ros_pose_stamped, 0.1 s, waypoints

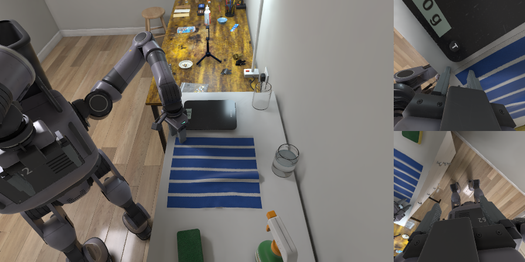R 338 48 1227, 0 0 -100, 0 -100 0, 94. L 253 431 963, 1 0 -100, 100 1 1, 42. Camera 776 119 1666, -52 40 -75, 67 74 -6
right_pose: {position: {x: 0.3375, y: 0.0478, z: 1.2273}, orientation: {x: -1.000, y: 0.000, z: -0.001, w: 0.001}}
right_gripper: {position: 0.0940}
left_pose: {position: {x: 0.2527, y: 0.4315, z: 0.9631}, orientation: {x: 0.703, y: 0.712, z: 0.004, w: 0.002}}
left_gripper: {position: 0.0416}

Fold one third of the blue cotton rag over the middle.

right_pose: {position: {x: 0.3381, y: 0.0484, z: 1.2273}, orientation: {x: -1.000, y: 0.000, z: 0.000, w: 0.000}}
left_pose: {position: {x: 0.2562, y: 0.4318, z: 0.9611}, orientation: {x: 0.697, y: 0.717, z: -0.001, w: 0.001}}
left_gripper: {position: 0.0207}
